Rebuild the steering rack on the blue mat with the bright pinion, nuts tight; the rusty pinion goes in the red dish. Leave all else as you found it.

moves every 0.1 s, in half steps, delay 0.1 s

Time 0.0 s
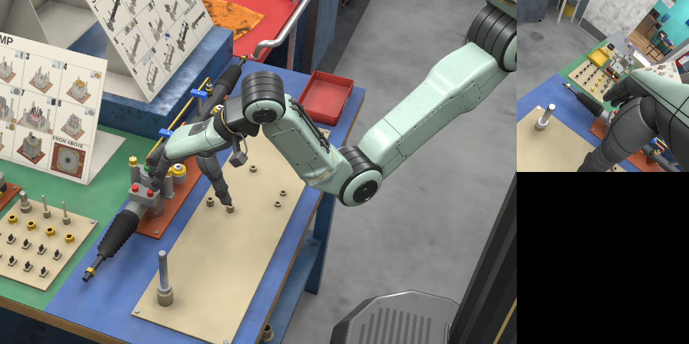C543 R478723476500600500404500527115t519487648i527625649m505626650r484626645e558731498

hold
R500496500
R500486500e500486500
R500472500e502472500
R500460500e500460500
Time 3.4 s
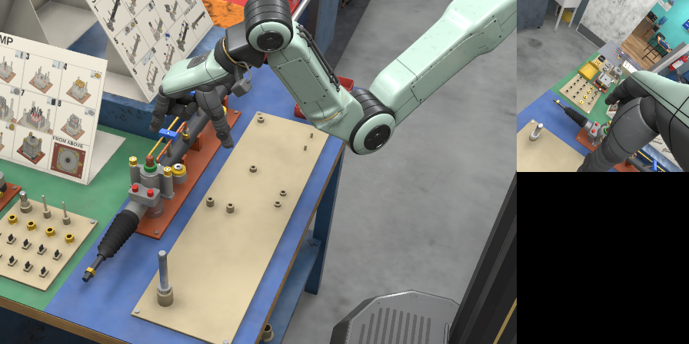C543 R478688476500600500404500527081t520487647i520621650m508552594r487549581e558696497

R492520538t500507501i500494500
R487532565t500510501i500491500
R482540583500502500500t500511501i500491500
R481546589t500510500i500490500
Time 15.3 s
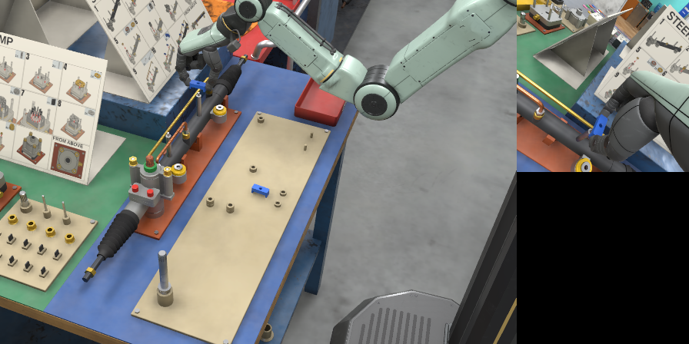C543 R476740587500600500405500530019t519530648i520582650m508554577r487550568e578720555

R510496495t503525493i504475493
R526492491500502500500t503522494i503478494
R549500485t503520495i503479495
R573518478500502500500t502519496i502480495
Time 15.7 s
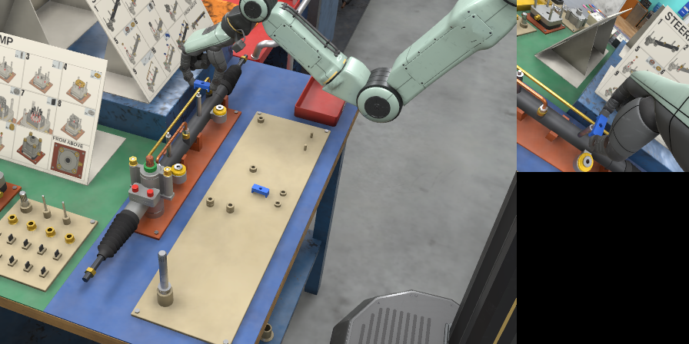C543 R479739586500600500405500530020t520530648i520583650m508554576r487552567e580721554

R587536473500504500500t502518496i503481495
R587548473t502518496i503482495
R583556474500504498500
R581560476t502518496i502483496
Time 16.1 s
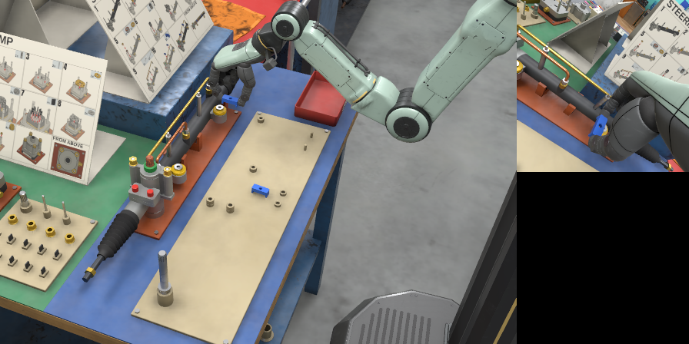C543 R498748580499600501405499533020t520529648i520582650m508554576r487552567e596729548

R579560476500502498500t502517496
R579562476500504498500i502484496
R569570478
R555580483
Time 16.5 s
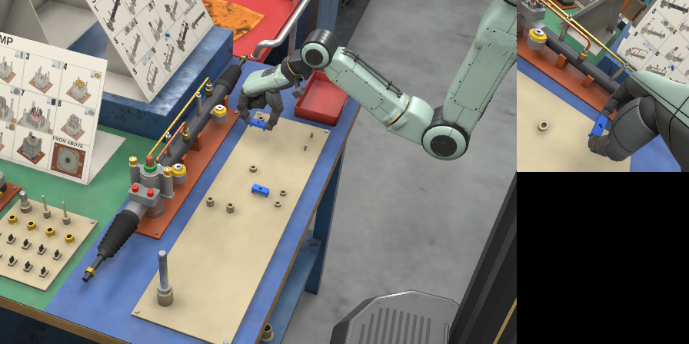C543 R515761574500600501406500535020t520529648i520583650m508554576r487552567e617735540

R536578490
R516562495
R502538498
R500516500500502500500
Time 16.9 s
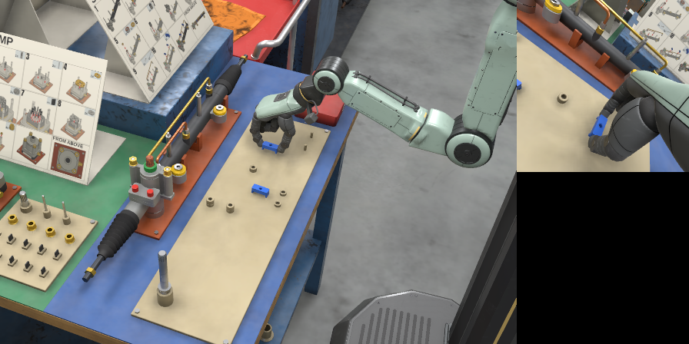C543 R521776572501600501406500535020t520529648i520583650m508554576r487552567e629736535

hold
hold
hold
R498502500t501508498i501492498
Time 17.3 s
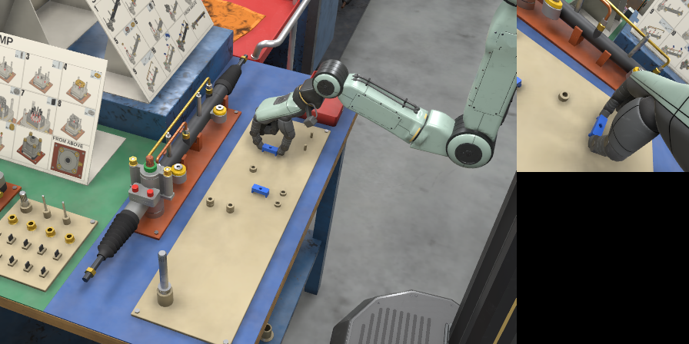C543 R521777572501600501407500536020t520529648i520583650m508554576r487552567e630736535

Rt500501500i500499500
Rt500499500i500501500
hold
Rt500499500i500501500
Ri500501500
Rt500495500i500505500m500500501r500500501
R500498500t500494500i500507500m500499506r500498505
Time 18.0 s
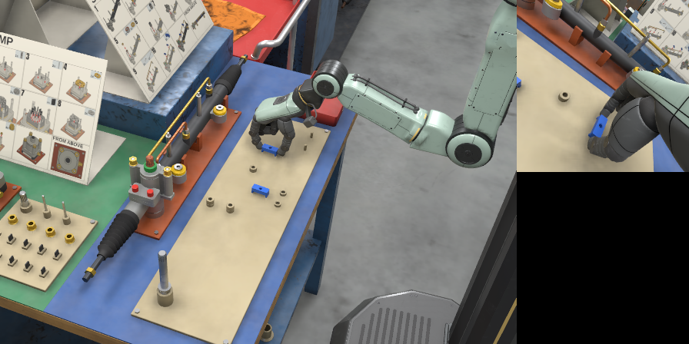C543 R521777572501600501407500536024t520527649i520585650m508554576r487552567e629736535

R500484500t500496500i500507500m500499507r500499506
R500470500i500502500m500500507r500499506
R500466500m500500507r500499506
R500472500i500498500m500499506r500498505
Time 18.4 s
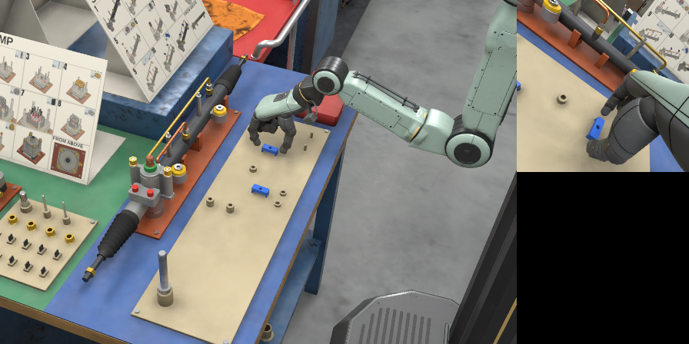C543 R521774572501600501407500536032t520522649i520592650m508553583r487551573e629736535

R500484500m500499505r500498505
hold
hold
hold
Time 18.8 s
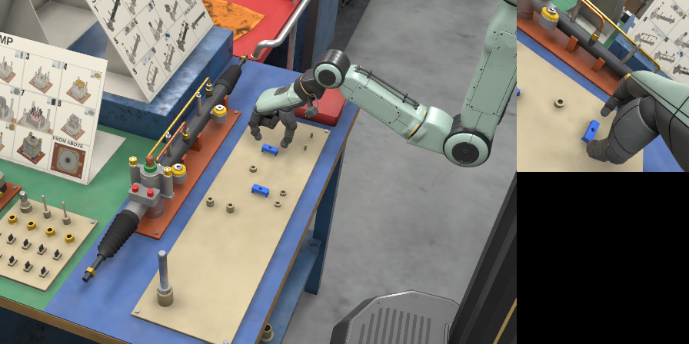C543 R521770572501600501407500536031t520522649i520590650m508553589r487548580e628736535

Rt500497501i500505501m499500505
Rt499486502i501516502m499504524
Rt500474501i505523501m497529550
Rt500471498i509527498m499557553
Rt500479497i509519497m500566534
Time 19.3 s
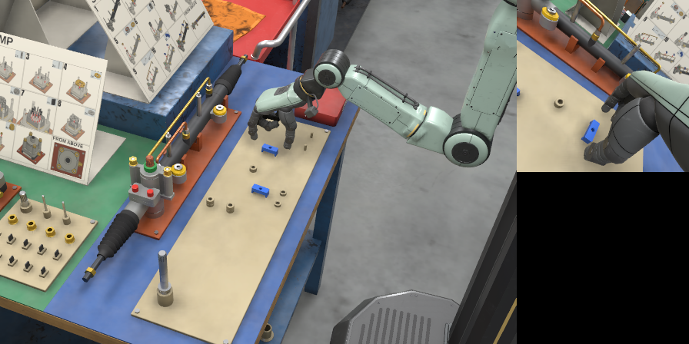C543 R521770572501600501407500536054t519508651i521605652m507557616r487548580e628736535

Ri506512498m503542511
Rm502523500
hold
hold
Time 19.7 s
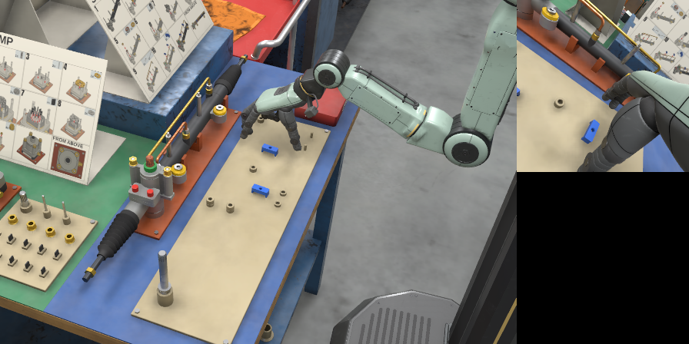C543 R521770572501600501407500536115t519487648i530626649m508620650r487548580e628736535

R478478499t500501500i500495501m500497500
R454454496t500504501i500492501m500492500
R434438495t500508501i500490500m500489500
R424430496t500510501i501490500m500489500
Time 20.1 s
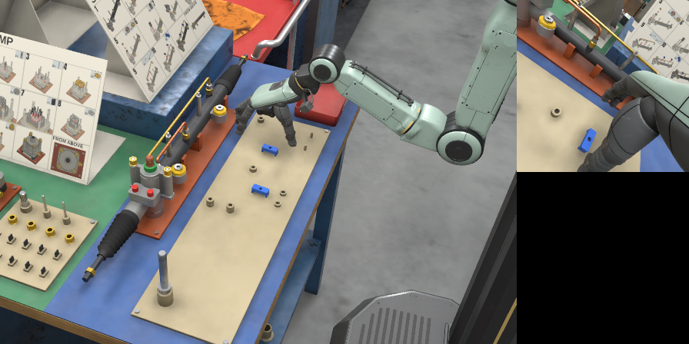C543 R516765572500600501407500536113t519489648i530621650m508622649r487548580e622736537

R420426494t500511500i501490500m500489500
R420426494t500511500i500490500m500489500
R416432494t500511500i500489500m500489500
R409440493498498502500t500511500i500489500m501489500
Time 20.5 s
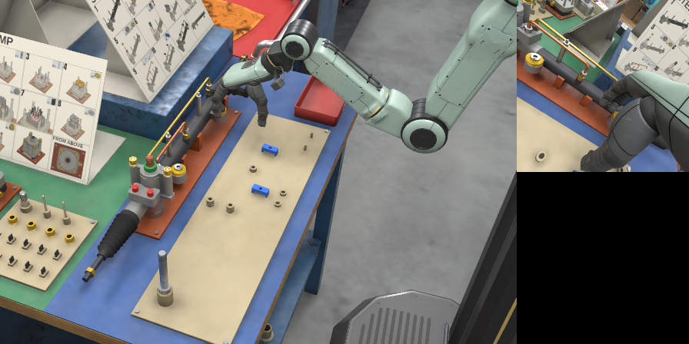C543 R499750571501600501407501536086t519502649i531607650m508607649r487548580e602732543

R402452493t500511500i500489500m501489500
R400462493t500510500i500489500m500489500
R406472493t500510500i500489500m500489500
R418488494t500509500i500489500m500489500
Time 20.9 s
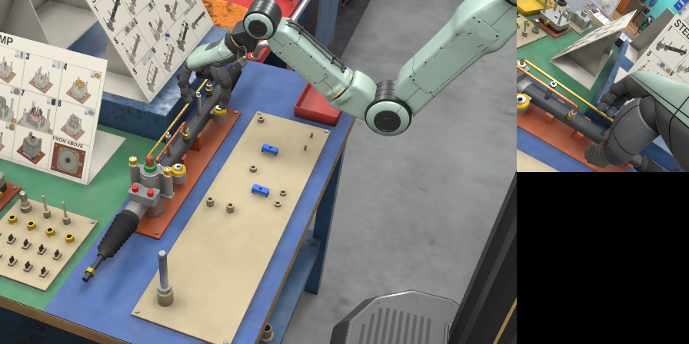C543 R478739570501600500406501535059t519515649i531594650m508594649r487548580e581723546

R448518497t500510500i500489500m500489500
R480546499t500510500i500489500m500489500
R496558500t500510500i500495500m500495500
R502554500t500511500i500495500m500495500
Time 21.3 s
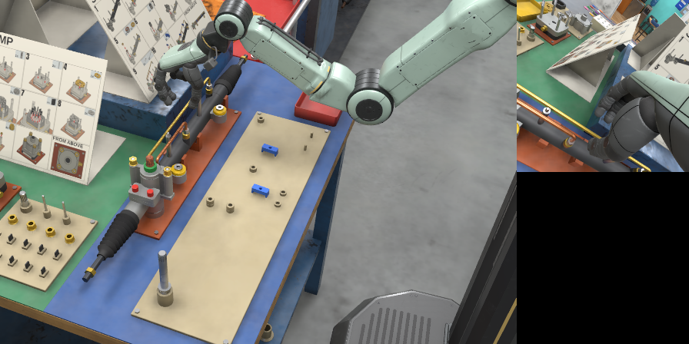C543 R466742569501600500406501535034t519527649i531580650m508580650r487548580e572718547

R502534500t500502500m500499500
Rt501506498i499493499m500495499r500500498
Rt500501500i500499500m500499500r499500500
R502500500t500504499i500499499r499500500
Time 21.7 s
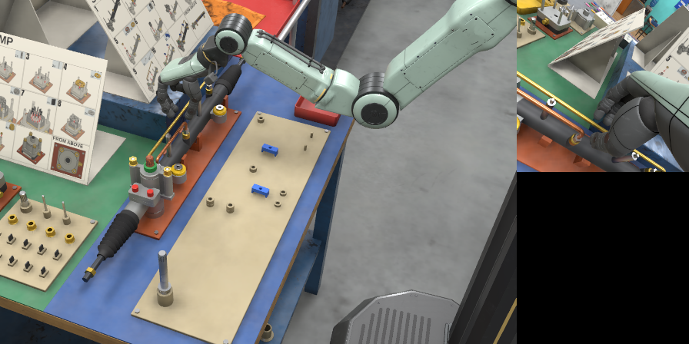C543 R466749569500600500406500535021t519535649i531574650m508576649r487548579e575719546

Rt501509498i500497499m500498499r500500498
Rt500501500i500501500m500500501r501500501
Rt500502500i500499500m500499500r501500500
Rt499496502i500503501m500501501r500500502
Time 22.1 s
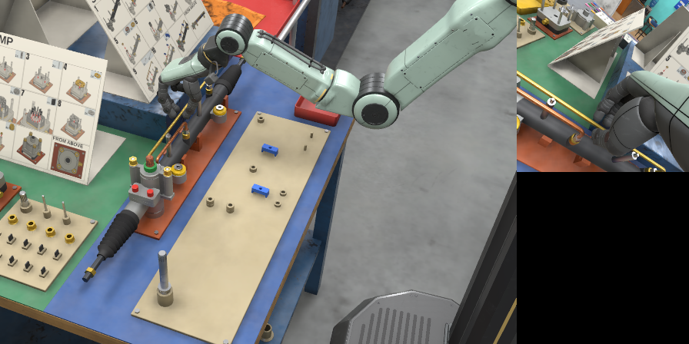C543 R466749569500600500406500535012t520542647i530572649m508573649r486548578e575720546

hold
hold
Rt500499500
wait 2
Rt500505500i500497500m500496500
Ri500495500m500495500
Rt500506500i500495500m500495500
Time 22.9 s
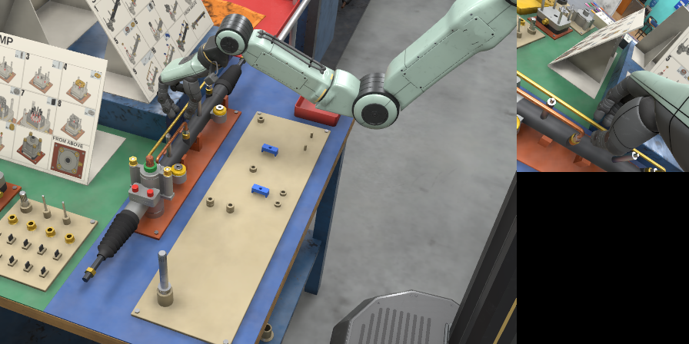C543 R466749569500600500406500535017t519538649i530574650m508574650r486548580e575720546

Rt500505500i500495500m500495500
Rt500505500i500495500m500495500
Rt500505500i500495500m500494500
Rt500502499i500499499m500499499
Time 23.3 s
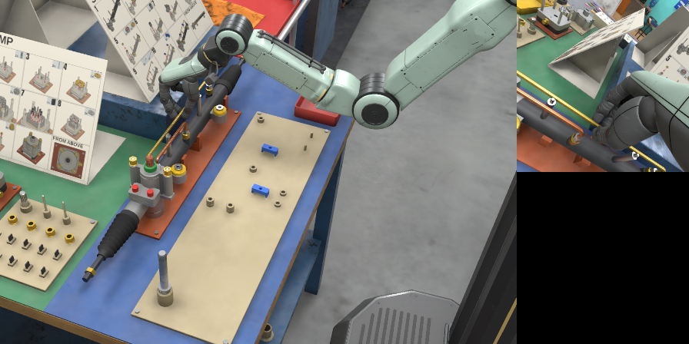C543 R466749569500600500406500535005t519544649i531568650m508568650r486548580e575720546

Rt501506498i500498499m500498498r500500499
Rt501510496i499497498m499496497r500500496
Rt501512496i499495498
R500494500r500500496
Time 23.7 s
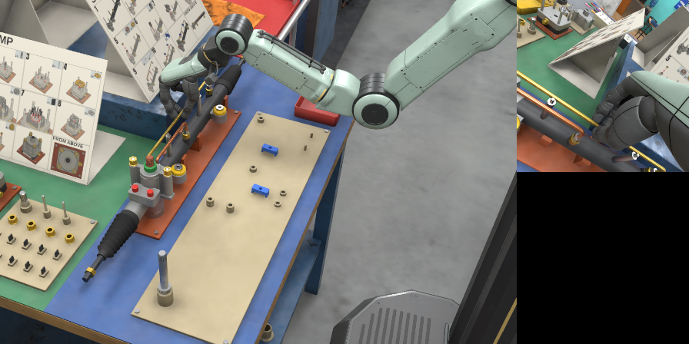C543 R466749569500600500406500535003t520545649i531567650m509567650r486548579e575720546

R500486500m500494498r500500497
R500476500r500500497
R500470500r500500497
R500476500r500501497
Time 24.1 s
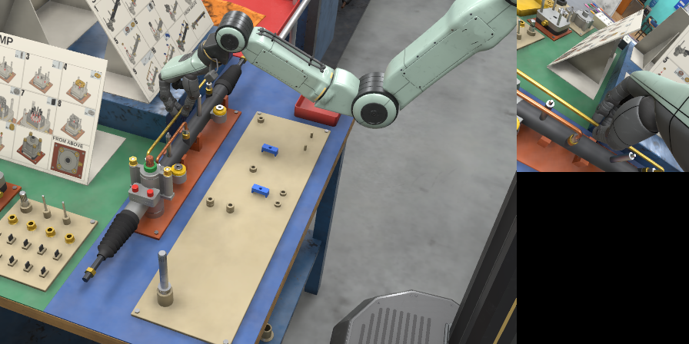C543 R466746569500600500406500535003t519545649i531567650m508567650r486549574e575719546

R498488498
Rm499494497r500501497
hold
Rr500501497
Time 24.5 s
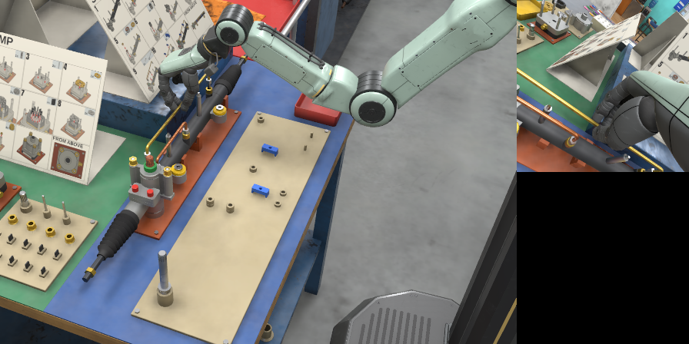C543 R466743569500600500406500535002t519545649i531567650m509567650r486550571e574718547

R506484500
R512456499
R528444497502500500500r500501499
R552454491
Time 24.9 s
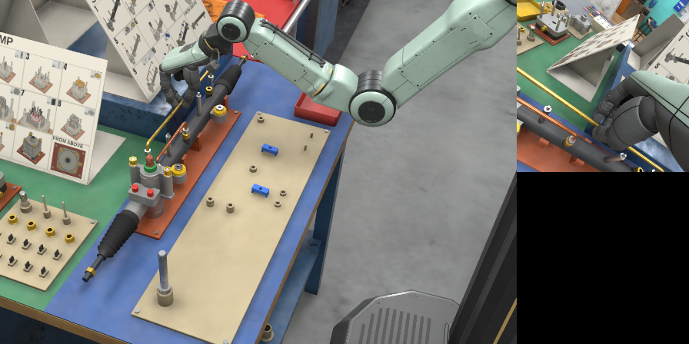C543 R467739569500600500406500535002t519545649i531567650m508567650r486551568e573718547

R571486488
R581524488502500500500
R585552488
R585566488502500498500
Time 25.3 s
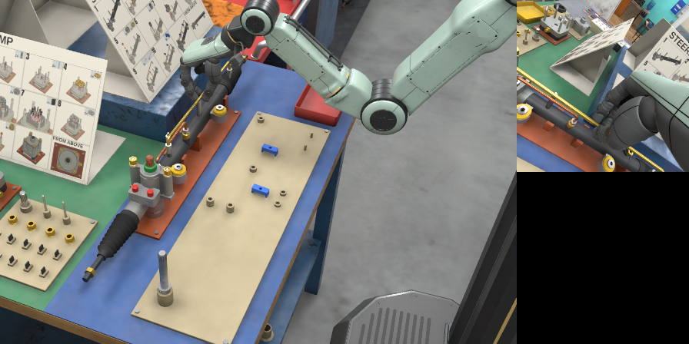C543 R481736567499600502407499535002t519545649i531567650m508567650r486551567e583724545

R578574490
R566584491502500498500
R546582494
R524570497
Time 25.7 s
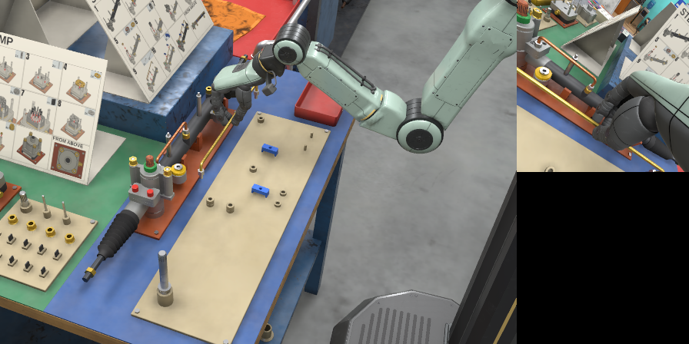C543 R497752564500600503406499535002t519545649i531567650m508567650r486551567e603732540

R506546500
R500518500
hold
hold
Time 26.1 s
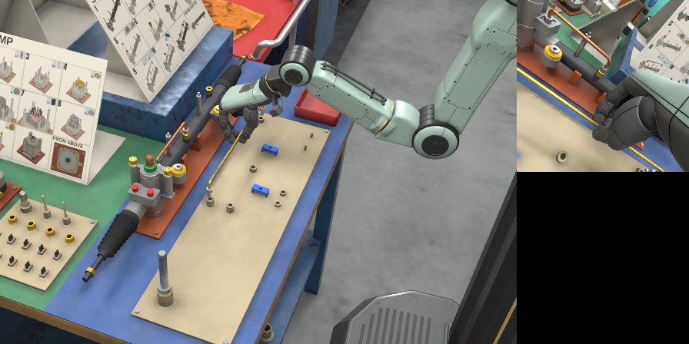C543 R500762564500600503406499535002t519545649i531567650m508567650r486551567e610734539

hold
R500500500
hold
R500504500
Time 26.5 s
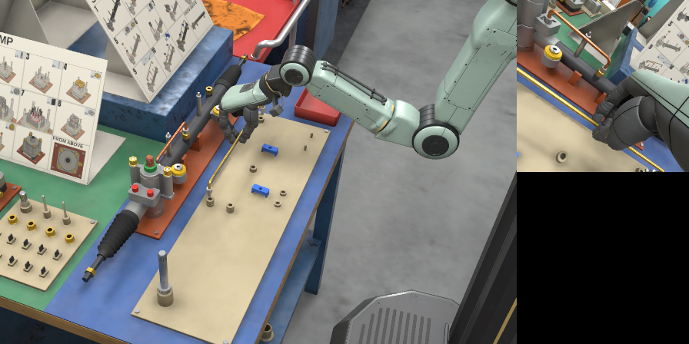C543 R501762564500600503406499535002t519545649i531567650m508567650r486551567e610734539

R500506498502498500500
R500508498
R500508500
R500508500
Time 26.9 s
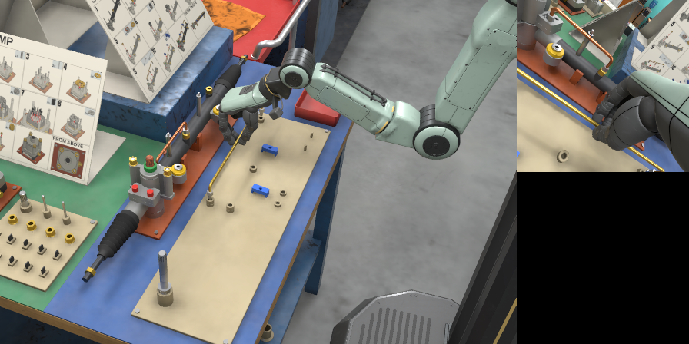C543 R500764564500600504406499535002t519545649i531567650m508567650r486551567e610734539

R500506500
R502508502498500500500
R502508502496500500500
hold
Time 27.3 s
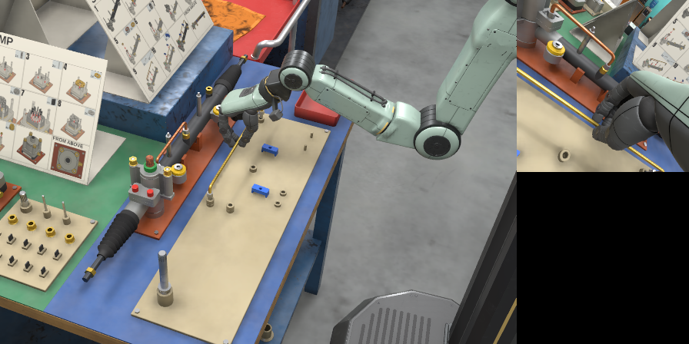C543 R501766564500600503406499535002t519545649i531567650m508567650r486551567e611734539

hold
R500500500
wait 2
R500496498
R498492496500500498500
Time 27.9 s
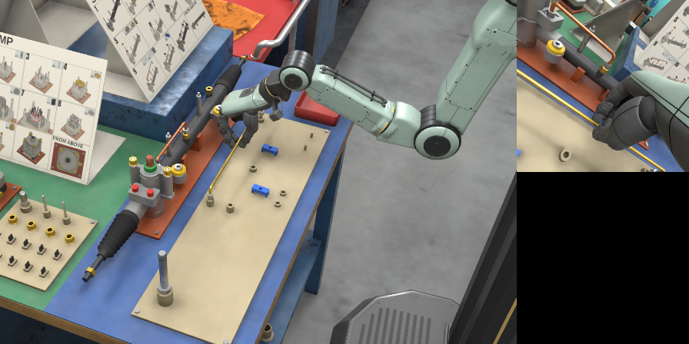C543 R501766564500600502406499535002t519545649i531567650m508567650r486551567e611734539

R498494498
hold
R500502500
R500502502498500500500
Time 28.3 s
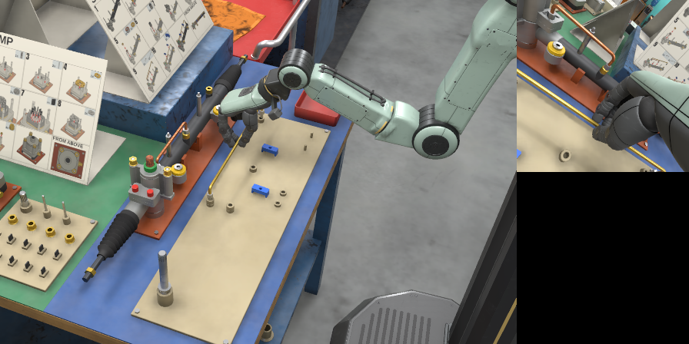C543 R500765564501600502406500535002t519545649i531567650m508567650r486551567e610734539

R500504502496500502500
R500504502
hold
hold
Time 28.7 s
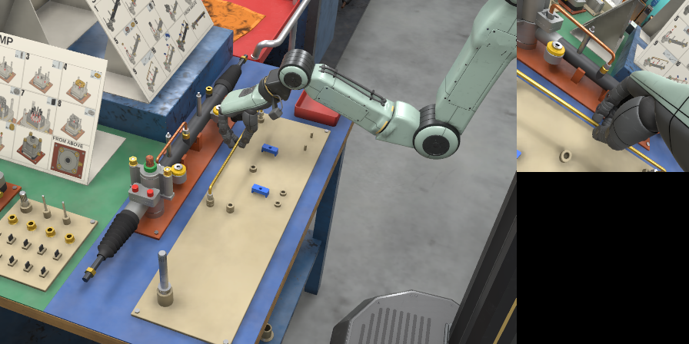C543 R500766564500600501406500534002t519545649i531567650m508567650r486551567e610734539

hold
R502502500
R502504500500500502500
R500506500
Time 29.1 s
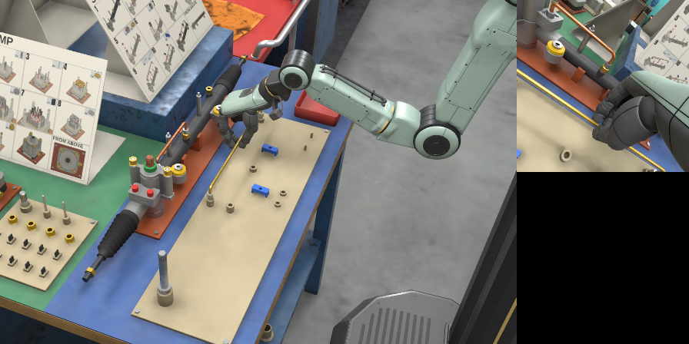C543 R501766564500600501406500534002t519545649i531567650m508567650r486551567e611734539

R500506502
R500504502
R500502500
hold
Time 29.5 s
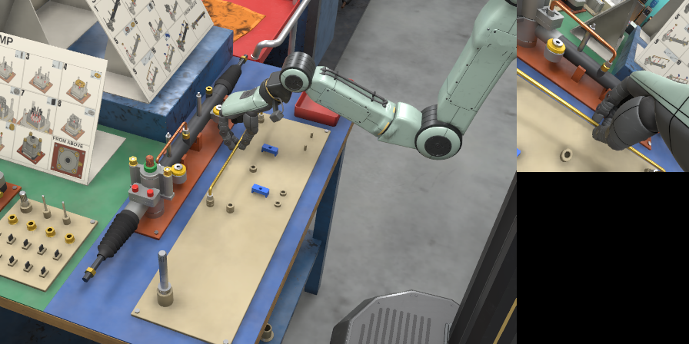C543 R501768564499600501406499534002t519545649i531567650m508567650r486551567e612734539

hold
R500502500t501508498i499496499m500495498
Rt500503499i500499499m500498499
Rt500499500i500501500m500501500
hold
Rt500499500i500501500m500501500
Ri500501500m500501500
Rt500497500i500503500m500503500
R500496500t500494500i500506500m500507500r500499503
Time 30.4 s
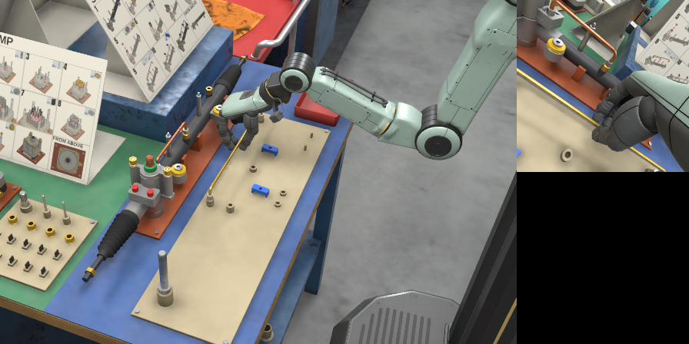C543 R500768564499600501406499534006t519543649i531569650m508568650r486551567e612734539

R500472500r500497507
R498446500t500497500r500497508
R492438494r500498508
R481444487r500500506
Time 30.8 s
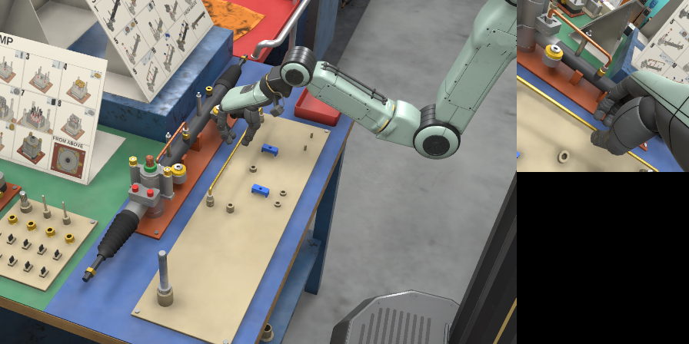C543 R500762564499600501406499535018t519538649i531574650m508575650r486549573e610734539

R456450472
R434456459
R423460454
R421458452500502498500
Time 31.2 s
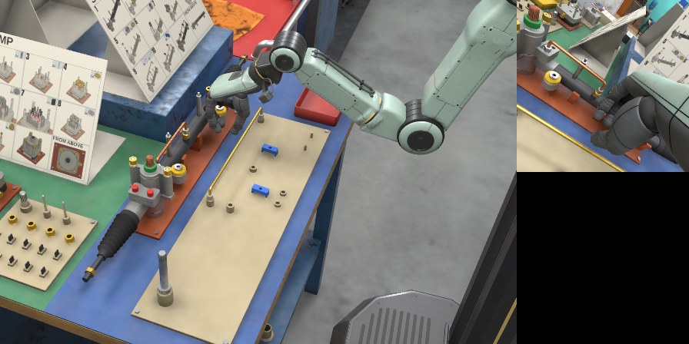C543 R492751559499600501406499535018t519538649i531574650m508575650r486548579e598731540

R423456452
R423456452
R425460452
R425462454
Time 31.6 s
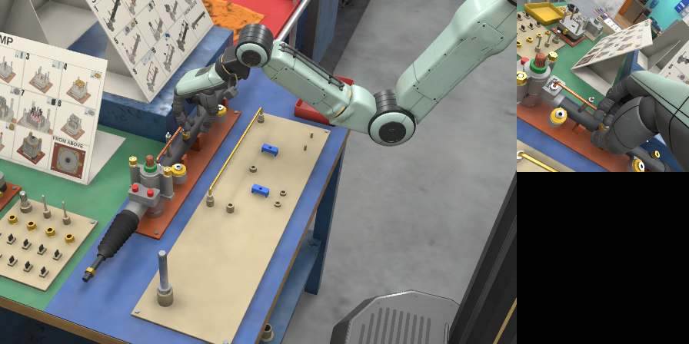C543 R474742548501600501407500536018t519538649i531574650m508575650r486549579e580723537

R440474463
R459492474
R479528487498500502500
R496558496
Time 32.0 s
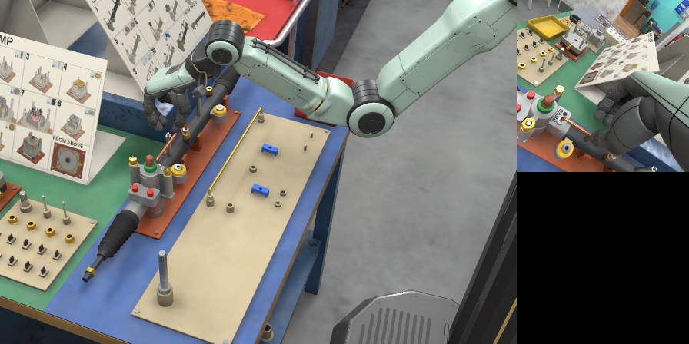C543 R461736540501600501406500535018t519538649i531575650m508575650r486549579e568716534

R502562500
R502548502
R500526500
R500510500
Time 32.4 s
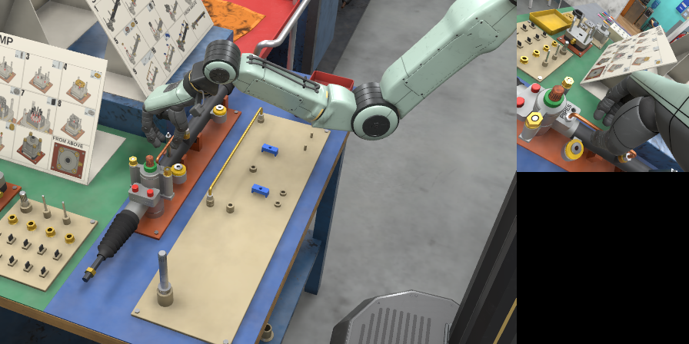C543 R460748540500600500407500535018t519538649i531575650m508575650r486549579e571718534

hold
hold
Rt500503500i500499501m500497500
Rt500506500i500496501m500494500
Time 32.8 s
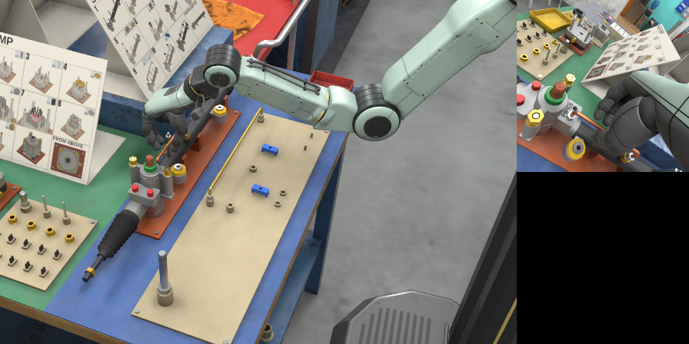C543 R460749540500600500407500536018t519538649i531575650m508575650r486549579e572718534

Ri500495500
Rt500505500i500493500m500494500
Rt500505500i500493500m500494500
Rt500505500i500494500m500494500
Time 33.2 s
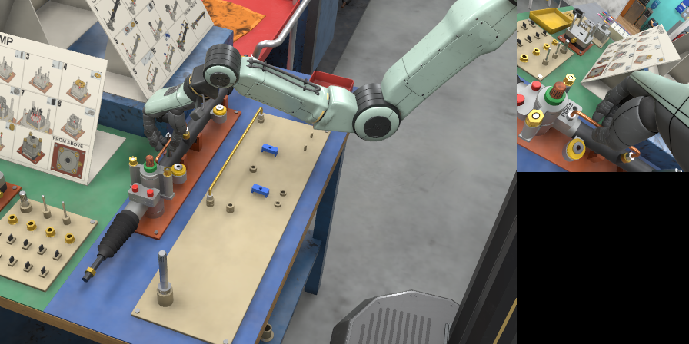C543 R460749540500600500407500536006t519544649i531569651m508568650r486549579e572718534

Rt500502499i499498499m500498499
Rt501507497i499497498m499498498r500500499
Rt501511496i499496498m499496497r500500496
Rt501511496
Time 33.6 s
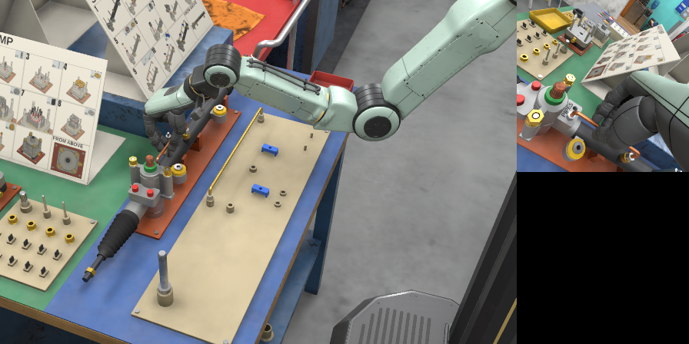C543 R460749540500600500407500536003t519544649i531567650m508567650r486549579e572718534

R500498500i499495498r500500496
R500490500t501510497r500500497
R500480500r500500497
R500472500r500501497
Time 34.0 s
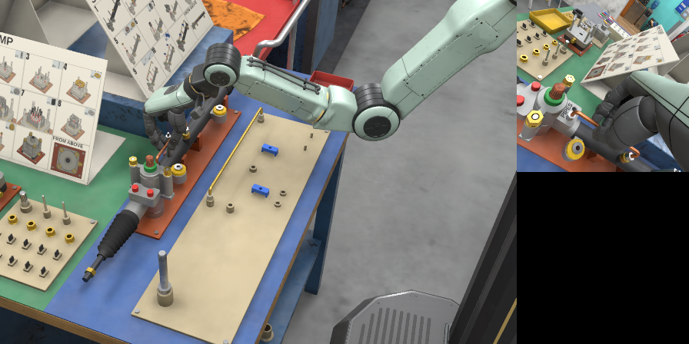C543 R460748540500600500407500536003t519545648i531566650m508567650r486549574e572718534

R500472500
R500480500r500501497
hold
Rr500501497
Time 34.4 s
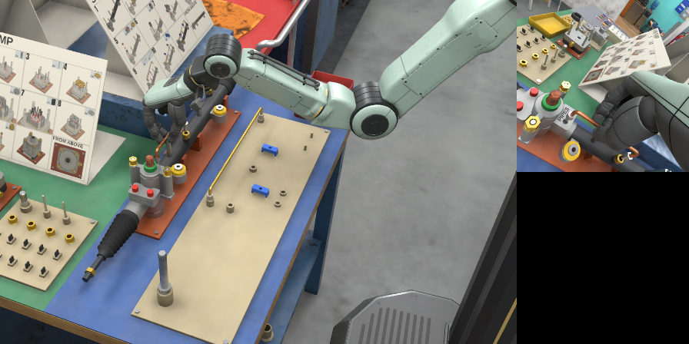C543 R460743540500600500407500536003t519545648i531566650m508567650r486550570e570717534

hold
R500496500
R504480500r500501499
R514468497
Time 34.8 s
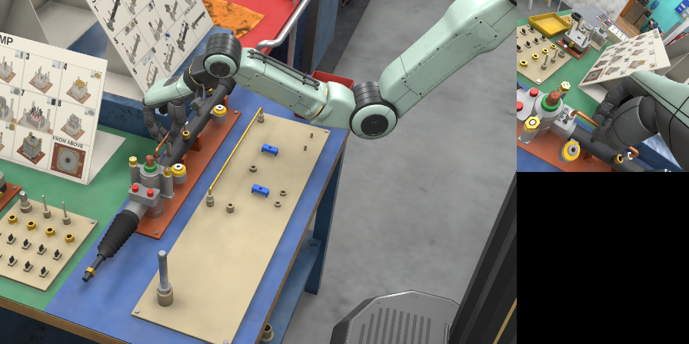C543 R460743540500600500407500536003t519545648i531566650m508567650r486551568e570717534

R542486492502502498500
R571512486
R593530483504500500500
R603536481
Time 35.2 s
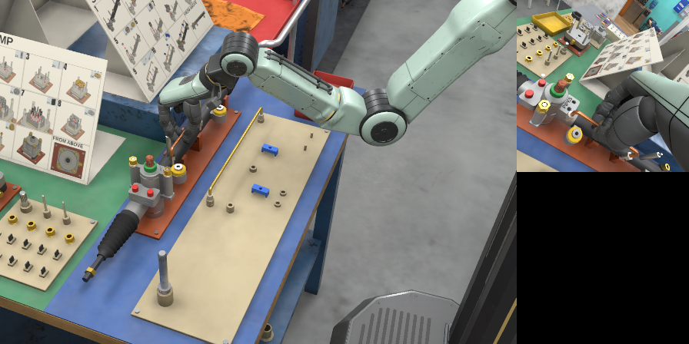C543 R471741537500600501407500536003t519545648i531566650m508567650r486551568e576721533

R603542481502500498500
R599548483504502496500
R589558483
R575564486502500498500
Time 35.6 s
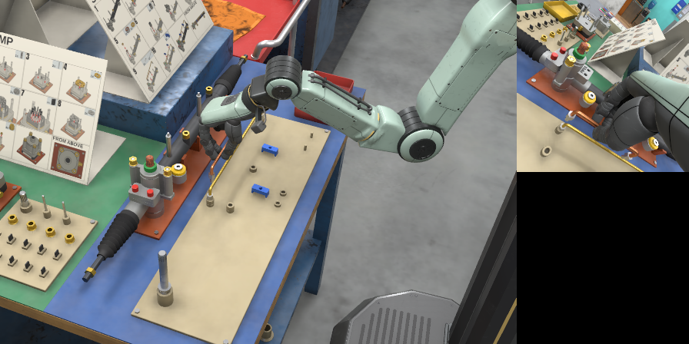C543 R493751533500600504407499537003t519545648i531566650m508567650r486551568e597730532

R546562492
R518552497
R504530500
R500512500
